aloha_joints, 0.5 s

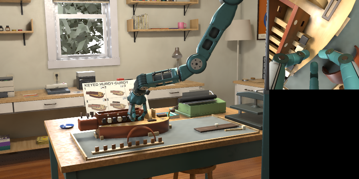R joints -15 21 58 -58 -60 -98, 562 -13 118, 18 -20 -96, -68 68 -27, 23, tips 0 -20 152, 17 10 152, -17 10 152. Torso joints 833. Base. Camera -113 1447 503, 42 -90 -14, -91 -42 -3
[-0.270, 0.368, 1.006, -1.011, -1.053, -1.706, 0.16, 0.000, -0.020, 0.152, 0.017, 0.010, 0.152, -0.017, 0.010, 0.152, 0.833, 0.000, 0.000, 0.000]

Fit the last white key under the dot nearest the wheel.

[-0.262, 0.252, 1.259, -0.956, -1.142, -1.803, 0.20, 0.000, -0.023, 0.152, 0.020, 0.011, 0.152, -0.020, 0.012, 0.152, 0.833, 0.000, 0.000, 0.001]
